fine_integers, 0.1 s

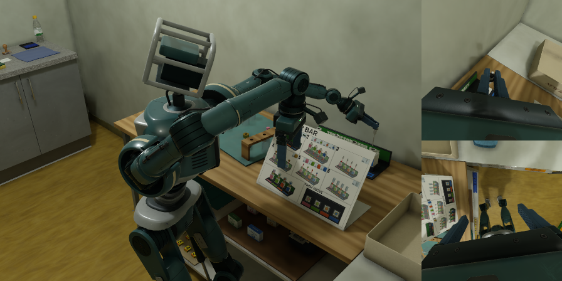R 414 -50 446, 0 0 -100, 0 -100 0, 110. L 541 654 218, 85 12 -51, 13 -99 0, 11. Base. Camera 729 -1022 1073, -43 75 -50, 88 48 -4
41384,-4953,44554,-31416,3,-5,11000,54108,65374,21754,-26663,-1778,-15187,1078,0,0,0

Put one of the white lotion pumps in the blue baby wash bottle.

41348,-4948,44565,-31417,5,0,11000,54415,65356,21460,-26593,-1826,-15237,19,1,1,0
